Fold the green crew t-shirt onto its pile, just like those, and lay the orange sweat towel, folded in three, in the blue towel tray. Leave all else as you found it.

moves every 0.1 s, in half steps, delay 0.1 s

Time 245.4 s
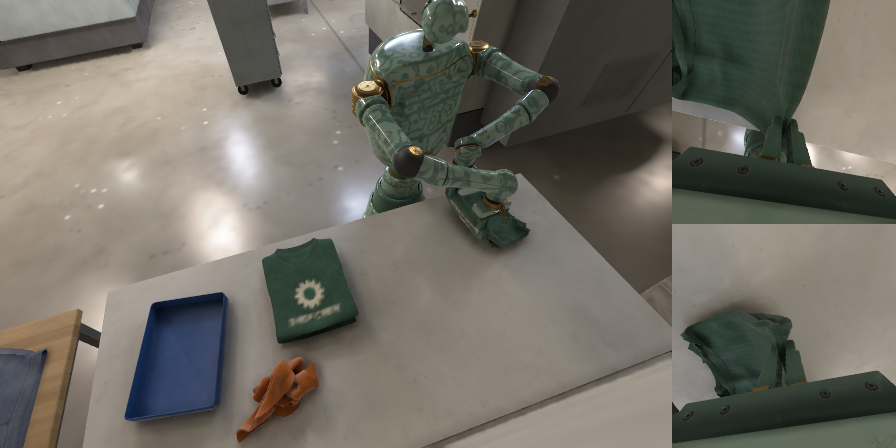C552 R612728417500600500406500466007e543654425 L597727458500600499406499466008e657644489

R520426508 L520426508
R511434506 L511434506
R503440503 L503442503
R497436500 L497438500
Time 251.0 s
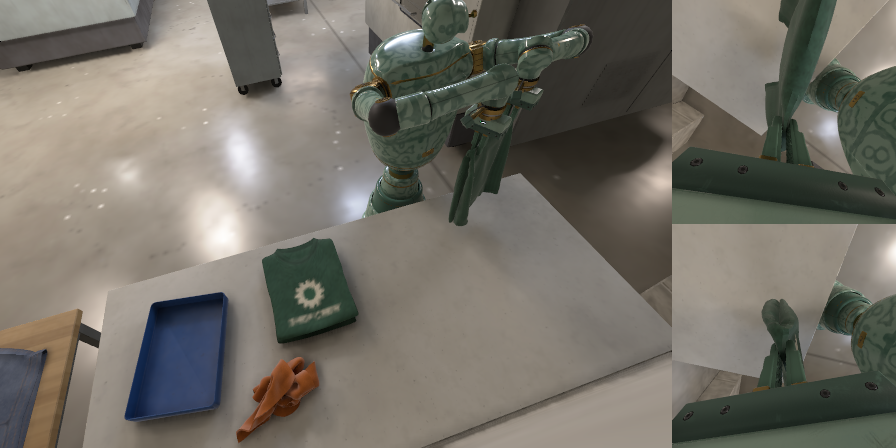C552 R594662439500600500432500573007e524618427 L627661469500600500432500573008e680621515

R490494527501524499500 L513496498500524500500
R490496524503522500500 L511494497499522499500
R493496521501518501500 L508494497500518500500e504512499
R494496520500516500500 L507496499500516500500e504512499
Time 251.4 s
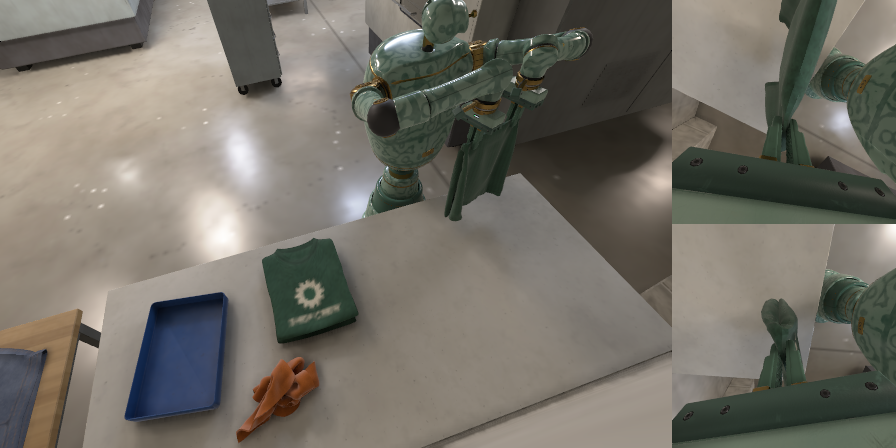C552 R592661444500600500445500584007e523618427 L629661468500600500445500584008e682623516

R496498513500510500500 L506498500500510500500
L501498501
hold
R500498500
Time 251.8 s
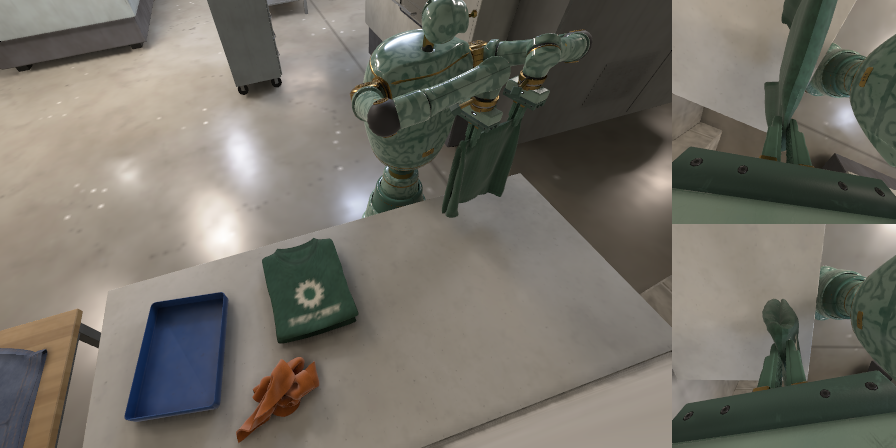C552 R592661446500600500450500587007e523618427 L630660468500600500450500587008e682625516

hold
hold
B500499500
B499497499
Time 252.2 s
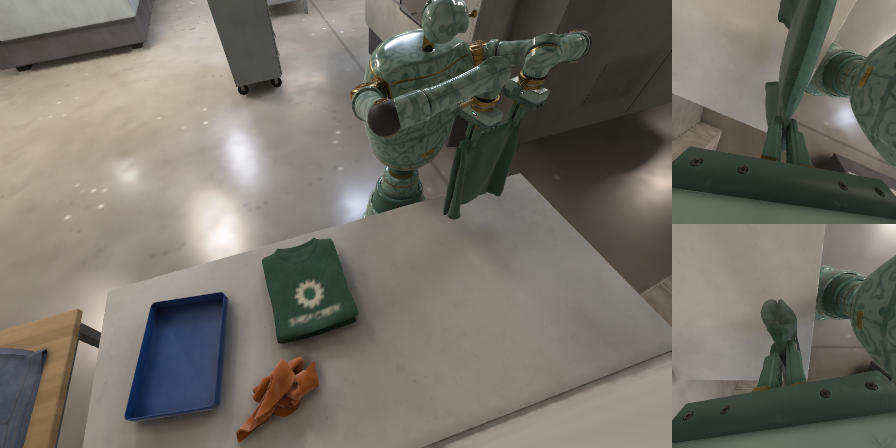C552 R592661446500600500450500587007e524618427 L630660468500600500450500587008e682624516

B497493498
B495489497
B493486497
B492482496
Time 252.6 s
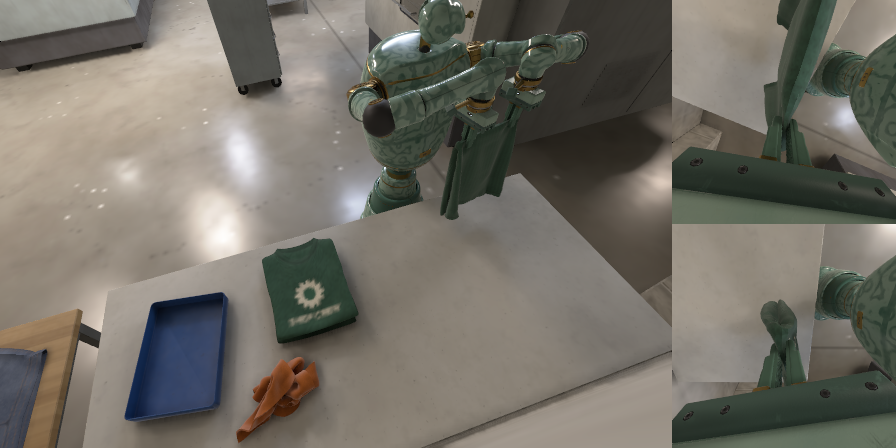C552 R588661446500600500450500587007e520618427 L626660467500600500451500587008e679625515

B490478495
B489475494
B487472493
B486468492
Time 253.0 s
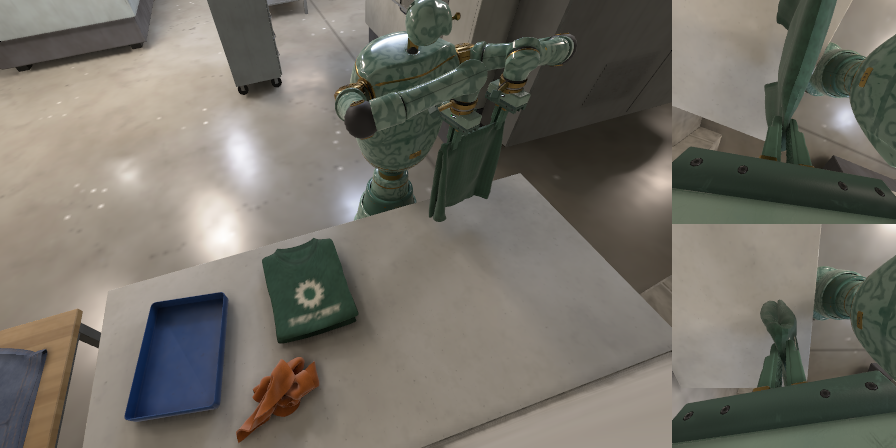C552 R576661444500600500452500588007e509618426 L614660465500600500452500588008e669625512

B484465491
B483463491
B482460490
B481457489
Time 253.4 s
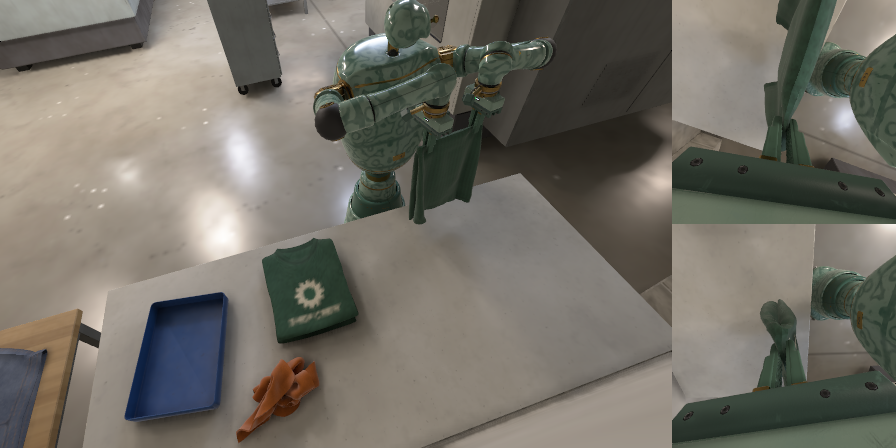C552 R556661442500600500454500589007e490618426 L596660463500600500454500589008e652624508

B480456489
B479454489
B479453489
B478452488
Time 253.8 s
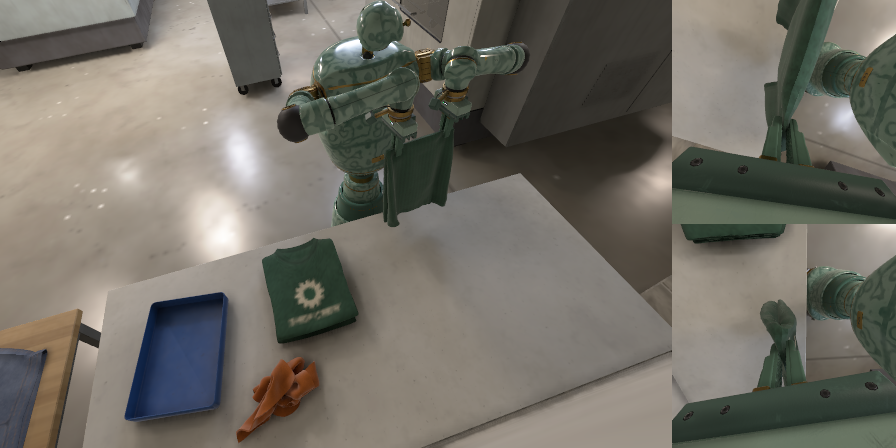C552 R532661441500600500457500590007e465618427 L572660460500600500457500590008e630624503

B477451488
B477450488
B477450487
B477450487
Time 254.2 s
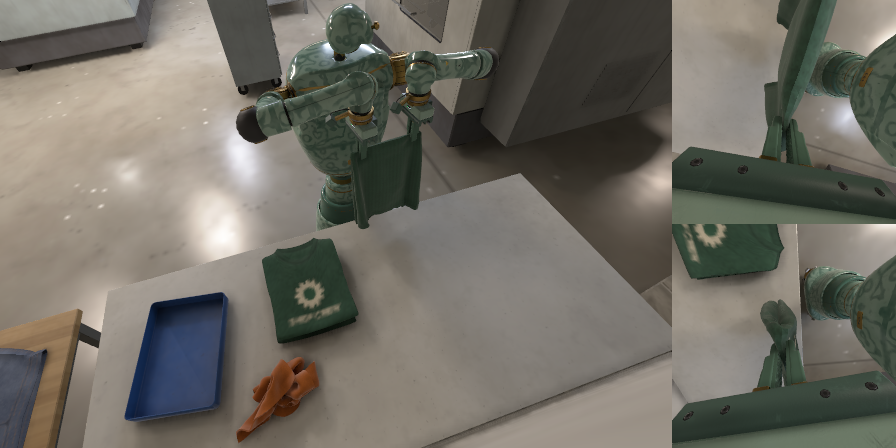C552 R505661440500600500460500592007e438618429 L546660457500600500461500592008e606624499

B478450488
B478450488
B478452488
B478453488
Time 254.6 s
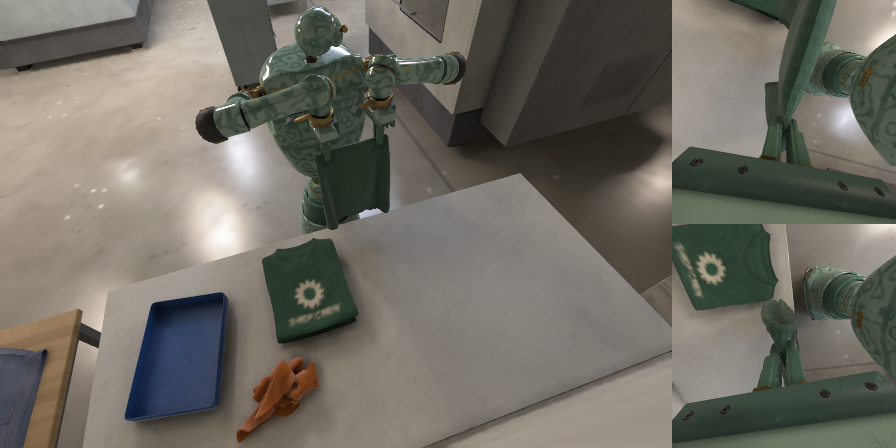C552 R478661440500600500464500593007e411618431 L519660456500600500464500593008e581624495

B479454489
B481456490
B482459490
B482461490
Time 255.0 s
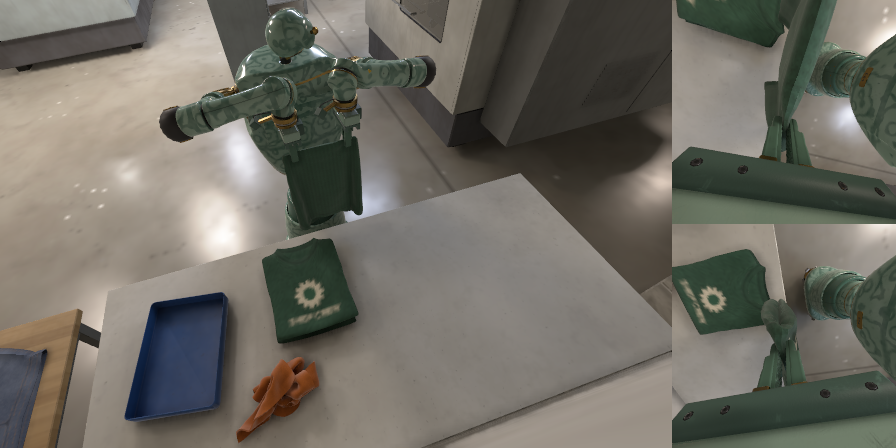C552 R453661441500600500467500594007e386618434 L495660456500600500467500594008e558624493

B483463491
B484466491
B486469492
B488472493
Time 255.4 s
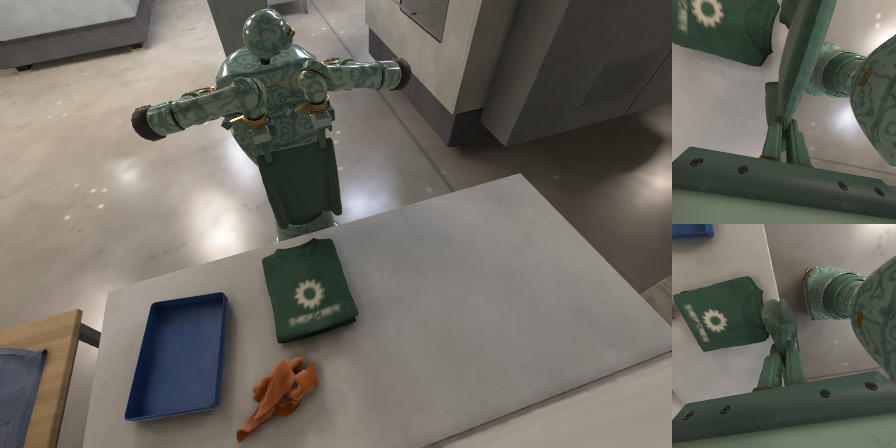C552 R434661443500600500470500595007e365618438 L476660456500600500470500595008e539624491

L503500500 B489475494
B491479495
B492483496
B494487497
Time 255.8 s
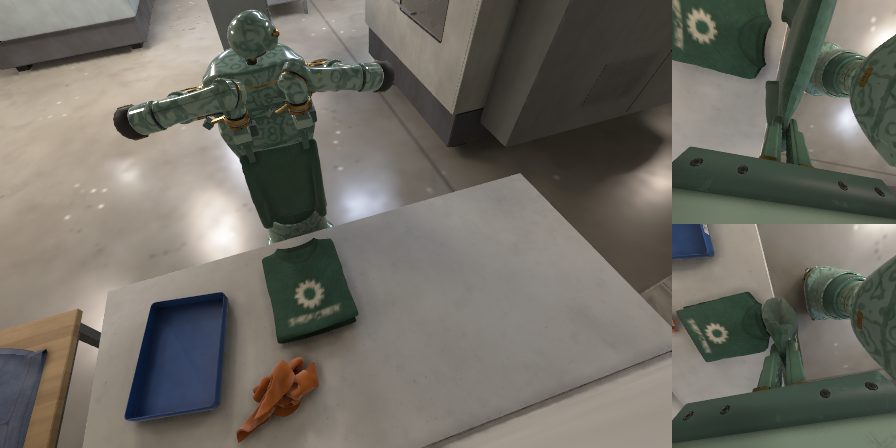C552 R421661444500600500471500596007e352618440 L463660456500600500471500596008e526625490

B496490497
B497494498
hold
hold
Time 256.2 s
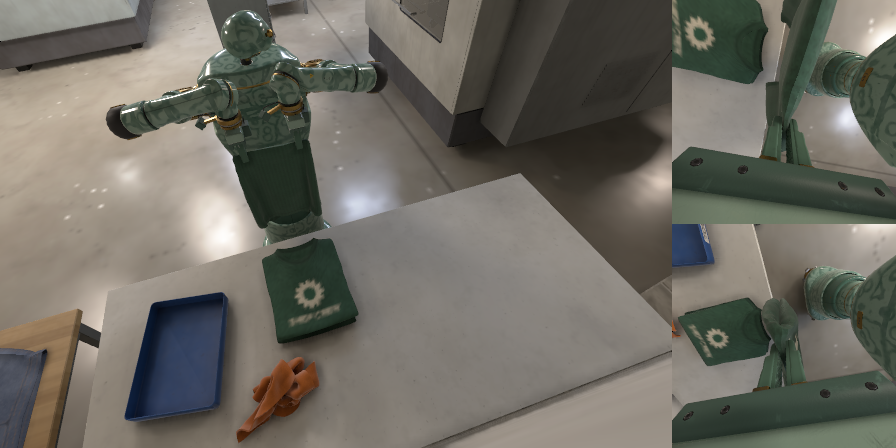C552 R417661444500600500472500596007e346618441 L459660456500600500472500596008e521625490

hold
hold
hold
hold
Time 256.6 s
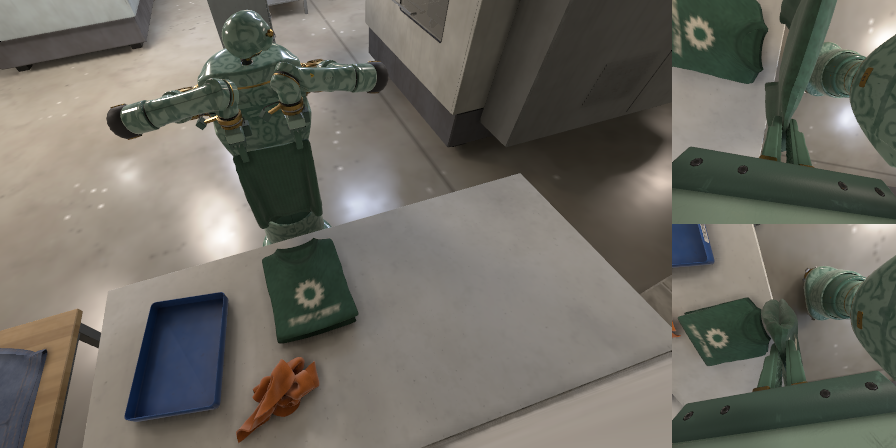C552 R417661444500600500472500596007e346618442 L459660456500600500472500596008e521625490

hold
hold
hold
hold
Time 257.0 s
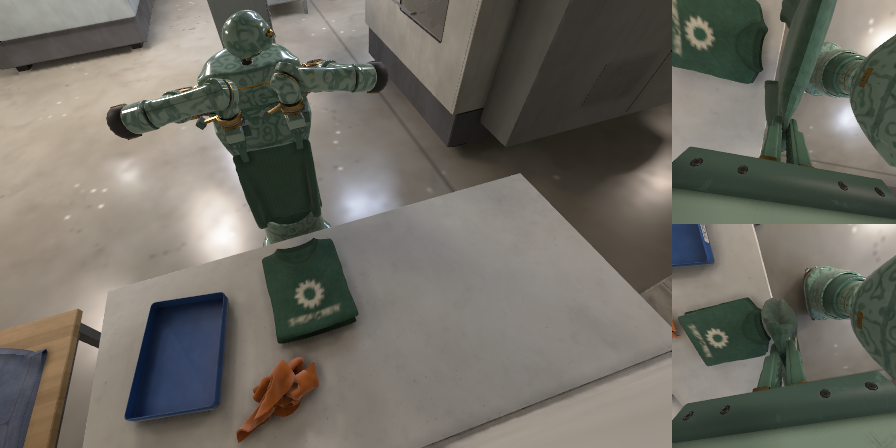C552 R417661444500600500472500596007e346618442 L459660457500600500472500596008e521625490

hold
hold
hold
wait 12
R498508487 L497508489
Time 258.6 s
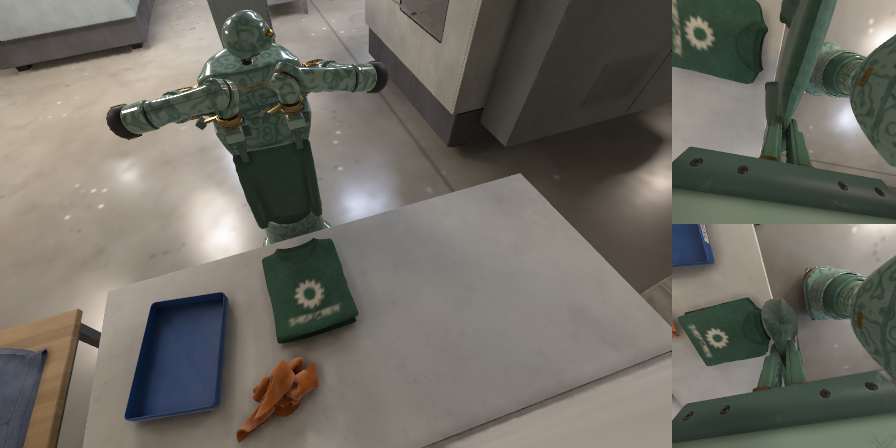C552 R417661444500600500472500596007e346618442 L459660457500600500472500596008e521625490

R498516473 L497516477500498500500
R497520466500498500500 L497522469
R497520466 L498520467
R501520470 L503520472
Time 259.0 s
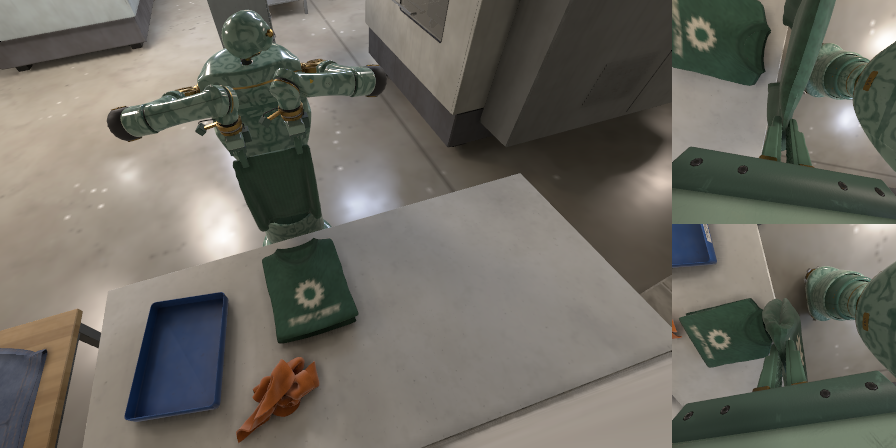C552 R417664439500600500471500596007e345620441 L459663452500600500471500596008e520627488

R507520473 L507520473
R510520473 L510522473
R510520470 L508522472
R510522470 L508522472
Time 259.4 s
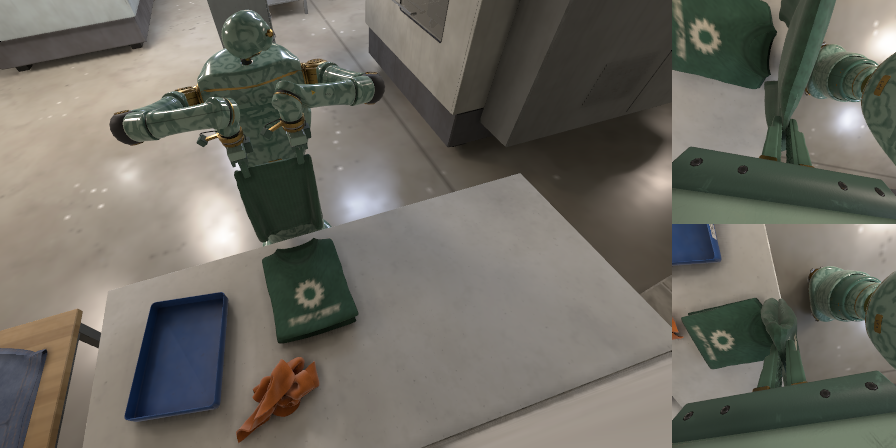C552 R418669433500600500471500596007e347622440 L460668446500600500471500596008e518631485

R508520472 L508518472
R510512470 L510512470
R510504467 L510506467
R508502466 L511502466
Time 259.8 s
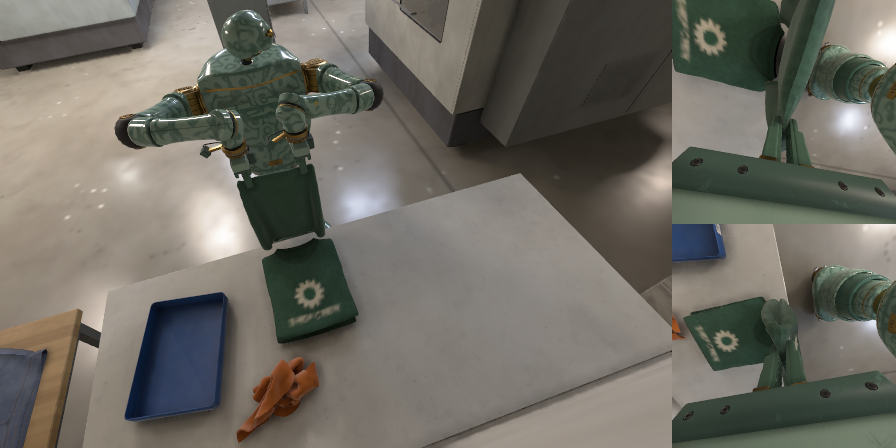C552 R420673426500600500471500596007e349625439 L462672439500600500471500596008e517635483

R510502465 L511502466e487510490
R511500466 L511500466e483512486
R511500466 L511500466
R511502466 L511504466
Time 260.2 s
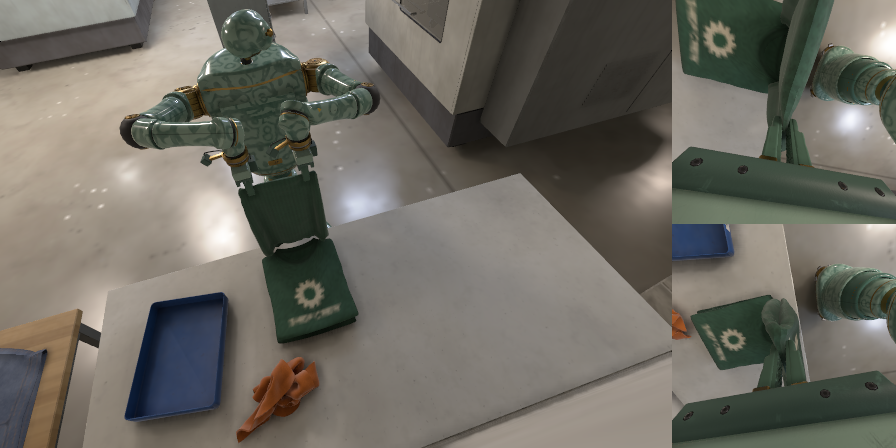C552 R422674419500600500471500596007e353625438 L464673432500600500471500596008e514637481

R510500465 L511502466
R510500467 L510502467
R510502467 L510502467
R510514467 L510514467
